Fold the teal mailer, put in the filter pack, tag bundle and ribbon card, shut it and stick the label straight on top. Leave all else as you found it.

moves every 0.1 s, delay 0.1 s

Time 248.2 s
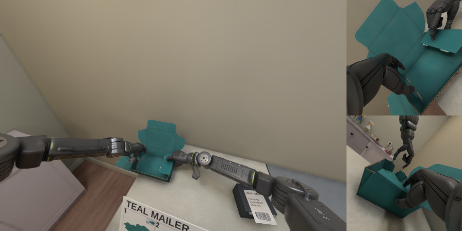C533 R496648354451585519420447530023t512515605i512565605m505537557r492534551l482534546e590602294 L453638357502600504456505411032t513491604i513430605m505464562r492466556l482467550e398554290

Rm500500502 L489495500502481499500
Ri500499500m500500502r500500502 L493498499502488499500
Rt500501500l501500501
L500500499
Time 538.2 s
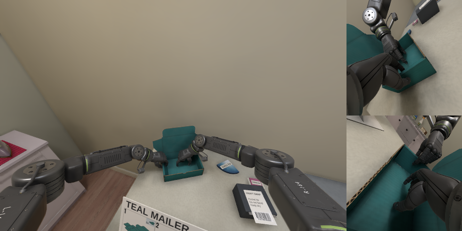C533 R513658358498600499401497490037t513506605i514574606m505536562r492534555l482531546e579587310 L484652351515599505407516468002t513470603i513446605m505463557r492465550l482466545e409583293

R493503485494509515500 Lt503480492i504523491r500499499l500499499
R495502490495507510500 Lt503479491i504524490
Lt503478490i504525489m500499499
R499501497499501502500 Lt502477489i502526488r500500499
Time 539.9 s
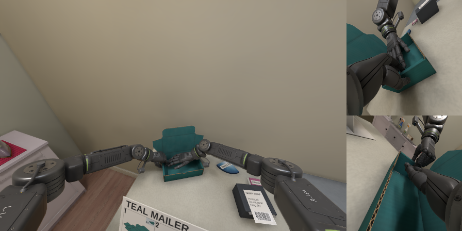C533 R511659354481598493402481500021t548587562i522619583m504624591r485616588l468597577e583592305 L484652351515599505407516468002t513469603i513447605m506462553r492464548l481465544e409582294

Rt493487514i502480516m500421497r504435506l504465510
Rt485483514i501478516m501424462r505420472l512438491
Rt484486509m502456451r504444452l513445466
Rt488491505i500492504r502482458l512474462
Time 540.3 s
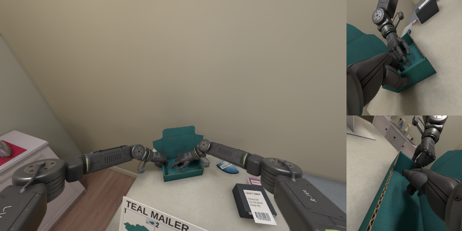C533 R511659354481598493402481500000t536572577i524598600m505537576r491537580l473543580e583592305 L484652351515599505407516468002t513469603i513447605m506462553r492464548l481465544e409582294

Rt495496501i500496501l504496478 Lt505470483m500500499r499500499l500499499
Rt498498500m500500494l500501492
R498501498m500501496r500500498l500501496
R492510493499503503500t500499500
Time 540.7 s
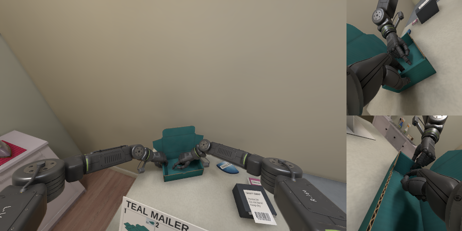C533 R511659354481598493402481500000t528567579i524592602m505533555r492531550l482531548e583592305 L484652351515599505407516468002t512469603i513447605m506462553r491464547l481464543e409582294

R486518488499506506500t500499500
R484517488499506506500
R485510492
R487502496
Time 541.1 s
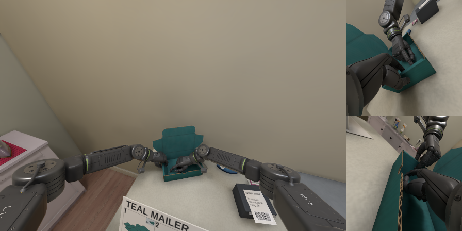C533 R506664351476597493403476506000t528566579i524592602m505534554r492531550l482532546e583596303 L484652351515599505407516468002t512469603i513447605m506462552r491464547l481464543e409582294

R488500497
R488500497i500501500
R487501496i501504499e492499505
Ri501507498
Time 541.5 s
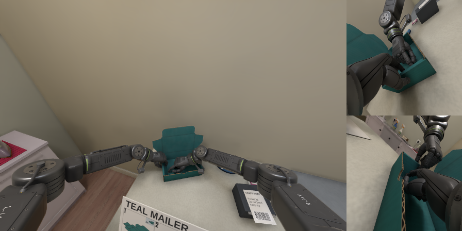C533 R503664350474596493403475506000t528566579i523585604m505534554r492531550l482532546e581597304 L483652352515599505407515468002t512470603i513447605m506463552r491464547l481464543e409582294

R492503497500499499500i502511497
Ri502511498
Ri502512497
Lt506469483i506530484
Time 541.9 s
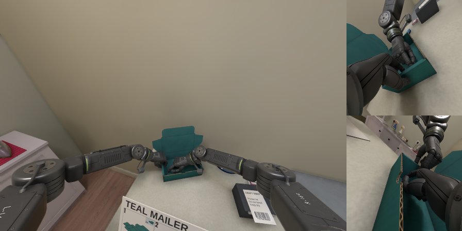C533 R501663350473596493404474506000t528566579i522582605m505534554r492531550l482532546e580597304 L483652352515599505407515468002t512470603i513448605m506463552r491464547l481464543e409582294

Ri503513496
R496504497i503513496
Ri503514496
Ri503515495
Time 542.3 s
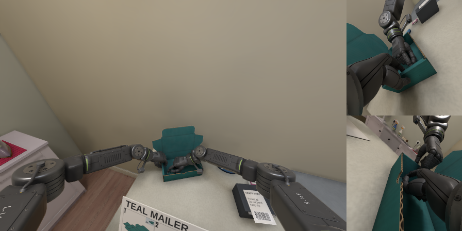C533 R501663350473596493404474506000t528566579i523583605m505534554r492531550l482532546e580597304 L483652352515599505407515467002t513470603i513449605m506463552r491464547l481464543e409582294

Ri503516494 Lt506468482i506528485
Ri503516493
Ri504516492
Ri503514493
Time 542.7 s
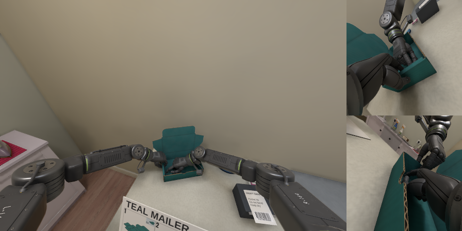C533 R501664349475596493403475506000t528566579i525596601m505534554r492531550l482532546e580597304 L483652351515599505407515467000t514468603i514452604m506463552r491464547l481464543e409582293

Ri502509495 Lt505469482i506527486
L502500498501500498500
R498497499i501506496 L501500498503500491500
R498496499i501507496 L500500498505500484500
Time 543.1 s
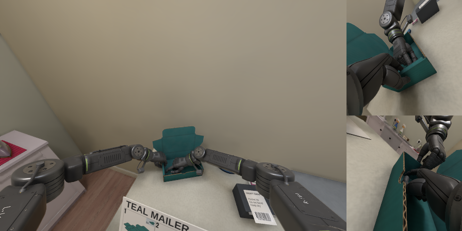C533 R501664349475597493403476506000t528566579i525597600m505534554r492531550l482532546e580597304 L483652351516599506407516468000t513468603i514452604m506463552r491464547l481464543e409582293

R498496499 L499500498507500479500
R497496498i501507496 L498499499507500480500
Ri501507497 L498500499505499486500
Le501512493
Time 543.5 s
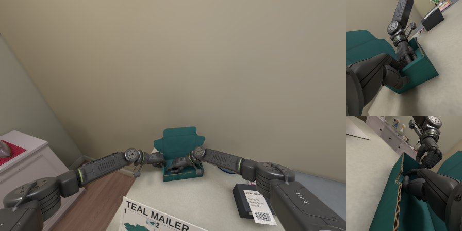C533 R501664349475597493403476506000t528566579i525596600m505534554r492531550l482532546e580597304 L483652351536593512412538470000t512467602i513451605m506463552r491464547l481464543e406593286

L501500499i506529483
Ri501502499
Ri500501500
Ri500499500
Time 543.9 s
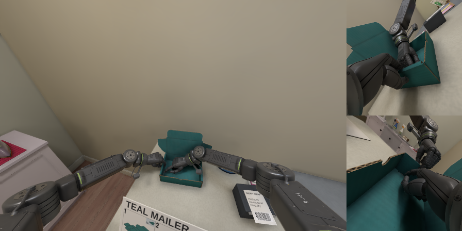C533 R501663349475597493403475506000t528566579i525598600m505534554r492531550l482532546e580597304 L483652351539591514414541470000t509466602i514451605m506463552r491464547l481464543e406596284

R500499499i500499500 Lt511470482
R501499498500502499500i500499500
R502499496499507497500i500499500
R502499493499512494500
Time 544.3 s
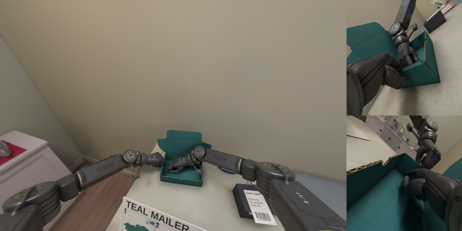C533 R501663349476597493403476508000t528566579i525596600m505534554r492531550l482532546e581596304 L483652351539591514414541470000t510466602i514451605m506463552r491464547l481464543e406596284

R502499490499515493500i499498501
R501500490499515494500i499497501
R500501493i499497501
R499504496i500498501 L500499499500502501500
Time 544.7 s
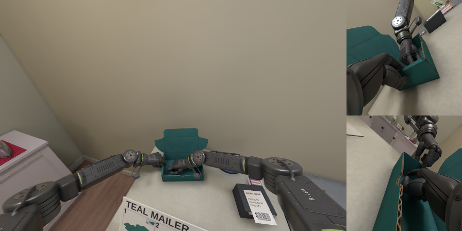C533 R501664346482598495404483524000t528566579i524593601m505534554r492531550l482532546e585590305 L483652351539591514414541470000t513466602i514451605m506463552r491464547l481464543e406596284

R499506498500501499500 L501499500500507506500
R499507499 L502499501499513512500
R500506499 L503498501499517515500t508471482
L503498502498518517500
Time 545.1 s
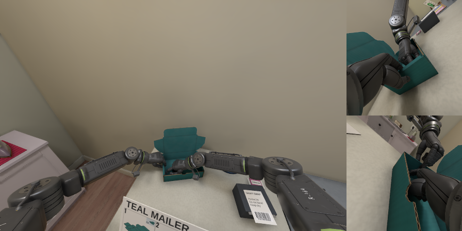C533 R501665346481598496405483525000t528566579i525593602m505534554r492531550l482532546e585591306 L483652352532594510409534477000t514467602i514451605m506463552r491464547l481464543e407594287

L503499502498518517500
Ri499498501 L503499501498518517500
Ri498497501 L503500501498518517500t504470481i506527484
L503500501498516516500
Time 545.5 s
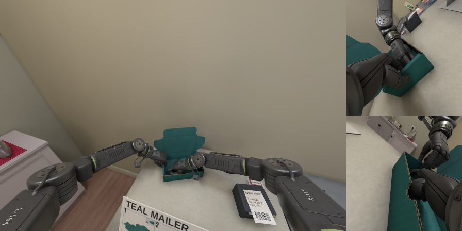C533 R501665347481598496405482525000t528566579i525594601m505534554r492531550l482532546e585592305 L484652353515599502401515497000t517467603i514452605m506463552r491464547l481464543e415588294

Ri498496502 L502500500499511511500
hold
hold
Ri498495502
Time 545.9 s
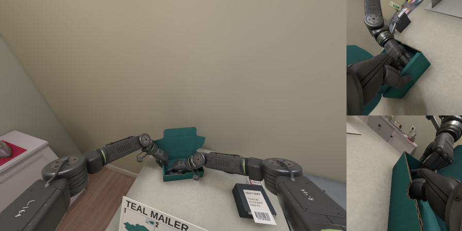C533 R501665346480598496405482525000t528566579i525594601m505534554r492531550l482532546e584592305 L484652353503600500400503509000t518467603i514453604m506463552r491464547l481464543e422585299

Lt501469481i506525486
Ri498495502
hold
Ri498495502 Lt499478490i503518492
R499506499i498494502 Lt500495498i501504498
R499508499 Lt500501500i499500500
L499500499t500501500i499499500
L499499499500498500500t500501499i500498500
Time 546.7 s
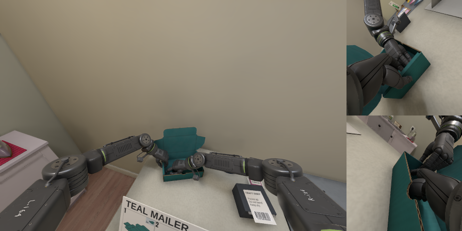C533 R501665347480598496405481525000t528566579i525594601m505534554r492531550l482532546e584592305 L484652353503600500400503509001t518470604i513451604m506463552r491464547l481464543e422585299

Ri497493503 L500497499500491501500t500501500i500498500e493492501
Ri497492503 L500494499500485502500t498508500i499492500m500500502r500500501l500500501
R498507498 L500492498500480503500t496513501i499489501m500501506r500500503l501502504
Ri497491503 L499492497500480501500t495511501m500501504r500501503l501501503
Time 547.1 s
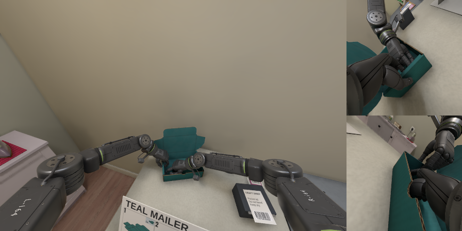C533 R501665347479598496405481525000t528566579i525594601m505534554r492531550l482532546e584593305 L484651353501600500400501498008t517475604i513446605m506463554r491464548l481465543e420583299

L494496497500486498500t497506501m500500505r501502505l501502504
L491499497501492495500t498501500m500500505r500501503l500500503
Ri498491503 L491501498r500500503l500500501
Lr500500502l500500501
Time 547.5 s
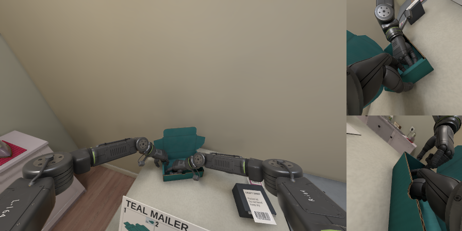C533 R501665347479598496405481525000t528566579i524593601m505534554r492531550l482532546e584593305 L482650352504600501402504482019t513483604i513439605m506464561r491465553l482466548e413580297

Ri498491504 Ll500500501
Lr500500501
Lr500500501
Ll501500501
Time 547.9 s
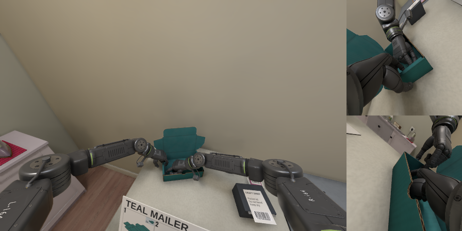C533 R501665347479598496405481525000t528566579i524593602m505534554r492531550l482532546e584593305 L482650352504600501402505482019t513483604i513439605m506464562r492466555l482466549e412580297

Ri498490503 Lr500501501
R499508499 L498500500
L497500500l500501501
hold
Ri498492502
hold
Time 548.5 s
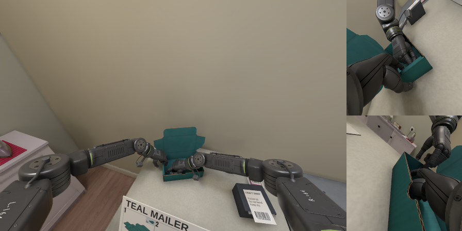C533 R501665347479598496405481525000t528566579i524593602m505534554r492531550l482532546e584593305 L481650352504600501402505482019t513483604i513439605m506464562r492466556l482467550e412580297

Ri497491502
Ri497491503
Ri497490503 L500503499
L501508499
L501512499
Ri497489504 L501512500
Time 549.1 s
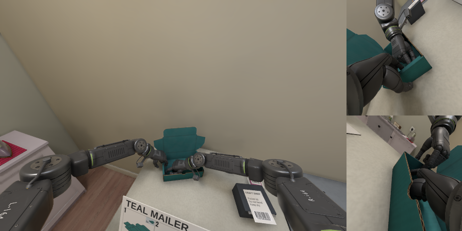C533 R501665347479598496405481525000t528566579i524593601m505534554r492531550l482532546e584593305 L482651352504600501402505482019t513483604i513439605m506464562r492466556l482467550e413581297

L500512500m499500502
Ri498489504 L499515500499500500500
L498516499m499499503
Lm500500505
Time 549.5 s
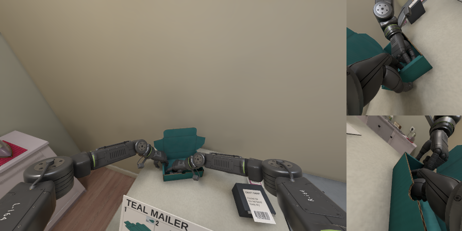C533 R501665347479598496405481525000t528566579i523593602m505534554r492531550l482532546e584593306 L482653353505600502402506482019t513483604i513439605m505464558r492466556l482467550e414583297

hold
Lm500501507
Ri499488504 Lm500501508
hold
Lm500500509
Ri500489503 L497513499
L497504499m500499509
L497490499m499498509e497488503
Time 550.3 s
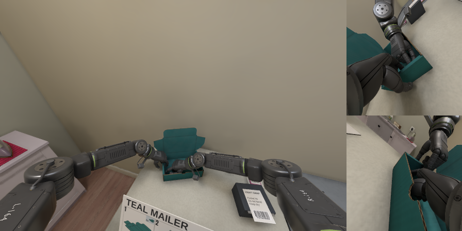C533 R501665348479598496405481525000t528566579i524593602m505534554r492531550l482532546e584593306 L482653353506600503402506482018t513483604i513439605m506465558r492466556l482467550e414584297

Ri500488503 L494473499498500502500m499498509
L488456498m499497507
Ri498488504 L472453496500499498500m500499499
Ri497488504 L454461494501498493500m500500495
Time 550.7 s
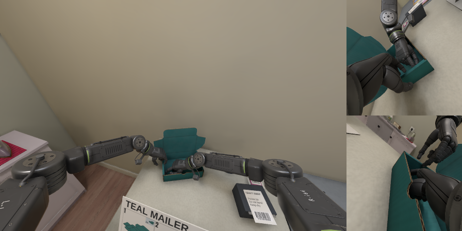C533 R501665347479598496405481525000t528566579i526593601m505534554r492531550l482532546e584593305 L480643351504600501402504482020t513483604i513439605m505463568r492466556l482467550e410577296

Ri497488504 L439472494502497487500e452500465
L431480495503497483500m500500498e453508458
L444487496502497485500m500501499
Ri497488503 L467494498
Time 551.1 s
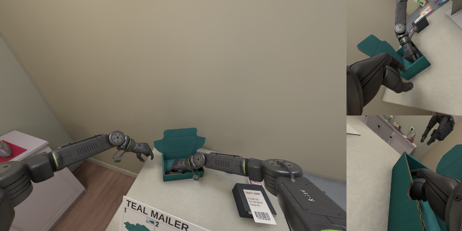C533 R501665347479598496405481525000t528566579i525592602m505534554r492531550l482532546e585593305 L461633350518598504404519479019t513483604i513439605m505463563r492466556l482467550e396575286

hold
Ri498489503
L500501500500500500500
hold
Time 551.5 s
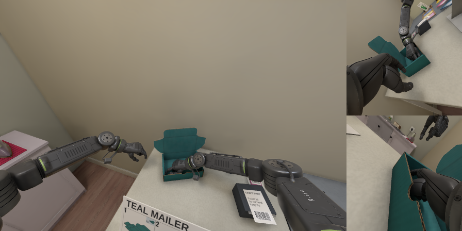C533 R501665347479598496405481525000t528566579i524592602m505534554r492531550l482532546e584593305 L456632349523597505405524478019t513483604i513439605m505464563r492466556l482467550e391577281

R501502499e496492506 L499500499
R502494500
R509487505500496494500
R518484512502491491500
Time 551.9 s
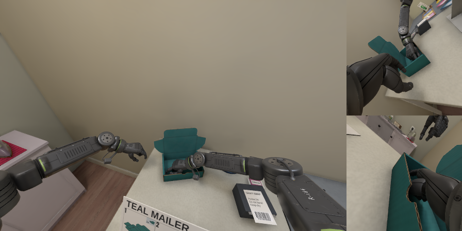C533 R501664347481598496405482525000t528566579i524588603m505534554r492531550l482532546e585591305 L456633349523597505405524478019t513483604i513439605m505464563r492466556l482467550e392577280

R525483517503486490500i498493502
R527483520504485489500i501506499
R526484520504484489500i502509498
R525484520504485489500
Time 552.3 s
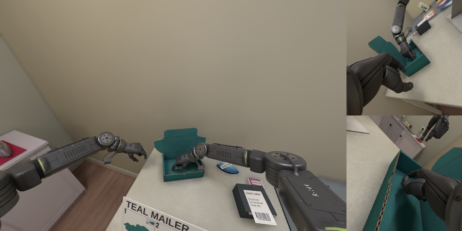C533 R509658352492600497401493510000t528566579i523584605m505534554r492531550l482532546e585586307 L456632349523597505405524478019t513483604i513439605m505464563r492466556l482467550e391577280

R519488515502488492500i501506498
R511493508501493495500
hold
hold
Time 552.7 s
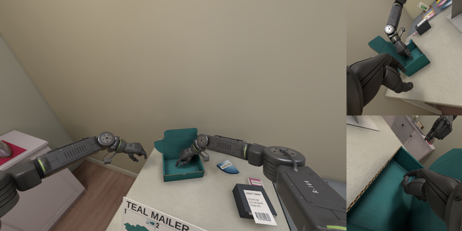C533 R516655357501600500400501497000t528566579i524592603m505534554r492531550l482532546e584583309 L456633349523597505405524478019t513483604i513439605m505464563r492466556l482467550e391577280

hold
Rt500500501
Rt500492509i498500500m500500501
Rt497472522i494499501m500501503r500501501
Rt491443525i492497501m500502506l501500501
Rt489437515i493497501m501501506r500501504l501501503
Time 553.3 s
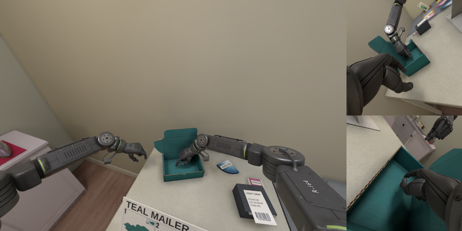C533 R516655358502600500400502497000t527556590i522592603m505534555r492531550l482532546e583583309 L456633349523597505405524478019t513483604i513439605m505464563r492466556l482467550e391577280

Rt488451502i494498501m500501505l501500502
Rm500501503
Rl500500501
Rr500501501
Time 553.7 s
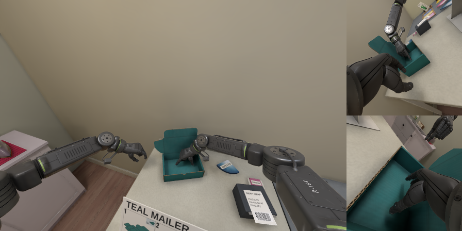C533 R516655358502600500400502497057t514493604i513589604m505536562r492532554l482532548e583583309 L456633349523597505405524478019t513483604i513439605m505464563r492466556l482467550e391577280

Lt501500500i500498500
Rr500501501l500501501 Lt517492500i500490500m500500507r500500502
Lt537475492i500465494m499485532r499497520l501502506
Rr500501501 Lt541458478i506452484m498444541r496469543l496489529
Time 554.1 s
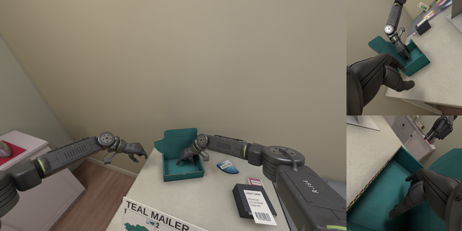C533 R516655358502600500400502497059t513490603i513588604m505536562r492533555l482533550e583583309 L456633349523597505405524478018t524479605i513432606m505464568r492467557l482468551e391577280

Lt524448466i507458479m499418519r494425532l487456535
Lt496451465i507478485m500425489r495421507l482433514
Lt488469477i505492493r497445483l488446494
Lt491489493i503496496m500491493r500487492l495478491
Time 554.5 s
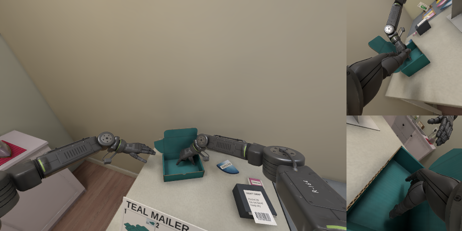C533 R516655358502600500400502497059t513490603i513588604m505536562r492534555l482533550e583583309 L456633349523597505405524478024t552416563i521384586m503375590r485386590l466408581e391577280

Lt496501503i502502502m500513509r500501500l500495496
Lt496509511i502512510m500552518r502532514l501508505
Lt489513513i502518513m501583491r505571500l508543508
Lt479516512i501520513m501572456r506575468l514564484
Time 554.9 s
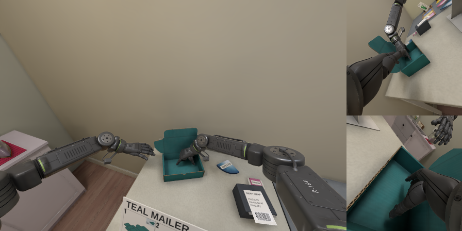C533 R516655358502600500400502497059t513490603i513588604m505536562r492534555l482533550e583583309 L456633349523597505405524478007t548420571i523390591m503411606r487405599l467410581e391577280

Lt481510506m502537453r504548451l513550465
Lt487505502l509520465
Lt494507497i500503501r500501486l503502483
Lt501506498m500500495r500500495
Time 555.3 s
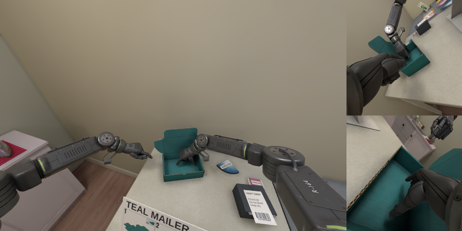C533 R516655358502600500400502497059t513490603i513588604m505536562r492534555l482533550e583583309 L456633349523597505405524478000t527429580i524406601m505467558r492469554l482469551e391577280

R500500499t500503501i500496501 L500500504r500499496l500500496
R501504499t500509501i500495501 L497501518t500502500
R501509499t500510501i500495501 L495502532500500499500
R501512499t500506500i500499499 L493502542501500498500
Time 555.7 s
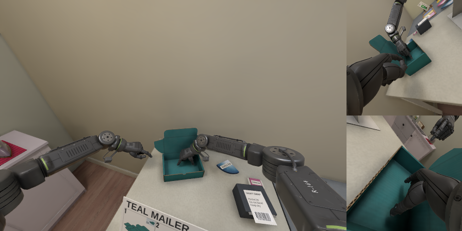C533 R516656358502600500400502497050t513496605i513580606m505536562r492534555l482533550e583583309 L456633352523597505405524478000t528434579i524407601m505467554r492469549l482469547e392577281

R501512499i500501499 L493503546
R501509499i500503499 L494502546
R501506498i500503498 L499502541
R500505498i500503498e496501502 L510501526
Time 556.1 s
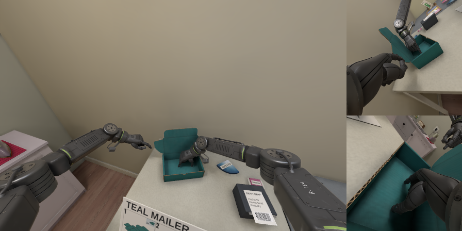C533 R516660357502600500400502497045t513499604i513577607m505536562r492534555l482533550e582586309 L453634369526597505406526479000t527434579i524407601m505467554r492468549l482469546e409581293

R500506498t500503501i500506499 L519500511e525498516
R500506499t500514501i500495501m500500499r500500499l500500499 L525500501
R500507499t501527499i501480501m500500497r500500497l500500498 L523500495
Rt502538493i502464498l501500498 L515501483500496500500
